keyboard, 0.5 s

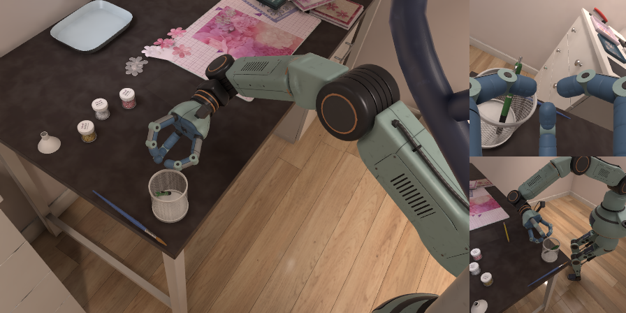R -104 683 472, -54 22 -81, -84 -2 55, 23, tips 0 -21 132, 17 9 132, -16 9 132. Camera 1685, 6 81 59, 100 -8 0

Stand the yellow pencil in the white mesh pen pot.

> d20 f5 w83 i22 e7 l14 thumb 0 1 0 index 0 0 1
